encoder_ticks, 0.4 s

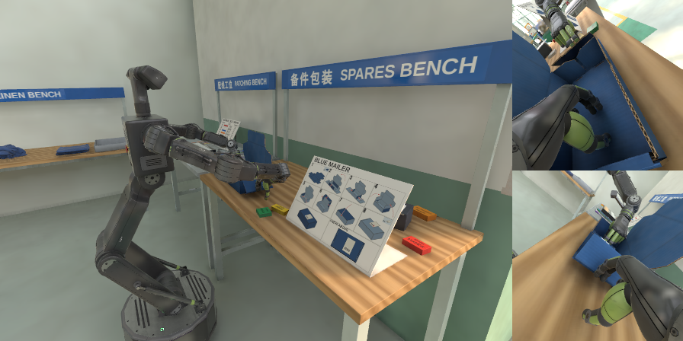R joints 63 54 -78 69 134 -67 -92, 492 -254 37, 1 28 -96, 4 96 28, 61, tips 15 8 124, 24 85 125, 6 84 125, -10 40 66, -21 40 59. L joints 77 28 -98 75 115 -47 -56, 511 45 18, 0 -3 -100, -4 100 -3, 44, tips 16 -17 125, 24 -76 125, 6 -76 125, -10 -40 66, -21 -39 60. Torso joints 454. Base. Camera -118 -1263 543, 47 83 -31, 86 -50 -3
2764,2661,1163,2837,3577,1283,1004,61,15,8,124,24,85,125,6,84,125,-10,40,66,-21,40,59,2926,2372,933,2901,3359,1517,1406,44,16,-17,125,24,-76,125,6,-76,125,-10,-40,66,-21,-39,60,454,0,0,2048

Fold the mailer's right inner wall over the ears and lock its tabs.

2716,2645,1222,2799,3672,1246,941,63,15,8,124,24,86,125,6,88,126,-10,40,66,-21,40,59,2903,2371,942,2890,3369,1525,1378,29,14,-25,124,24,-76,125,6,-76,125,-10,-40,66,-21,-39,60,453,0,0,2048
